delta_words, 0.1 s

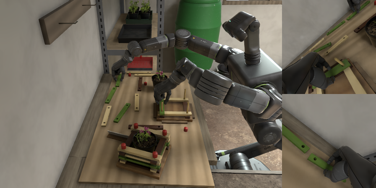R -153 681 1257, 0 100 0, -100 0 6, 7, tips 15 32 124, 15 63 126, 7 44 67, -10 40 59, -21 40 54. L 90 647 949, 0 100 -2, 100 0 -5, 10, tips 15 -29 125, 15 -64 126, 6 -45 63, -10 -43 56, -22 -42 51. Base. Camera 709, -1 53 85, 100 2 0

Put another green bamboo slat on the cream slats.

R right 15 up 32 near 14 close 7t502517494i503481493m500500498r500501499l500501499 L right 0 open 2t500502500i500498500m500500500r500500500l501500500 B500500500
